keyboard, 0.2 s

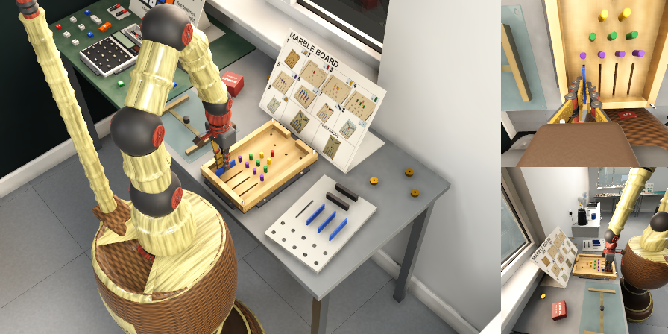R -159 1452 1215, -1 100 -1, 65 0 -76, 4. Camera 1499, -4 77 64, 100 5 0

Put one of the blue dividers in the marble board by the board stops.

> f3 x4
